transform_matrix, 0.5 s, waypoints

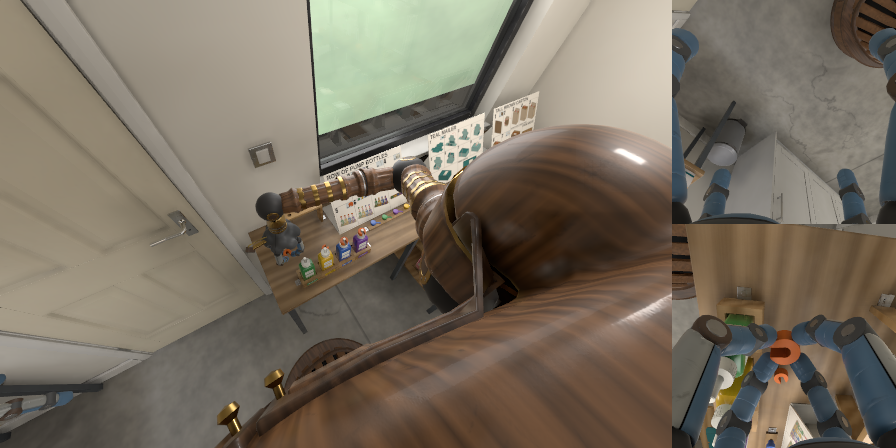R 533 -117 954, 1 0 -100, 73 -69 1, 26, tips 0 -23 178, 25 0 179, 0 23 179, -21 -1 178. L 366 516 1193, 0 0 -100, 0 -100 0, 195, tips 0 110 179, 110 0 179, 0 -110 179, -110 0 179. Base. Head -35 55. Camera 94 -39 1732, 47 -33 -82, -57 -82 0
right matrix: 0.685 0.728 0.009 0.533 0.728 -0.685 0.000 -0.117 0.006 0.006 -1.000 0.954; gripper: 0.026; thumb: 0.000 -0.023 0.178; index: 0.025 0.000 0.179; middle: 0.000 0.023 0.179; ring: -0.021 -0.001 0.178
left matrix: 1.000 0.000 -0.002 0.366 0.000 -1.000 -0.003 0.516 -0.002 0.003 -1.000 1.193; gripper: 0.195; thumb: 0.000 0.110 0.179; index: 0.110 0.000 0.179; middle: 0.000 -0.110 0.179; ring: -0.110 0.000 0.179
base: 0.000 0.000 0.000
head: -0.607 0.963

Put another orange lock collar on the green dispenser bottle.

right matrix: 0.744 0.668 -0.004 0.466 0.668 -0.744 -0.002 -0.153 -0.004 -0.001 -1.000 1.016; gripper: 0.011; thumb: 0.000 -0.017 0.175; index: 0.012 0.000 0.173; middle: 0.000 0.010 0.173; ring: -0.010 0.000 0.173
left matrix: 1.000 0.001 -0.001 0.366 0.001 -1.000 -0.002 0.515 -0.001 0.002 -1.000 1.194
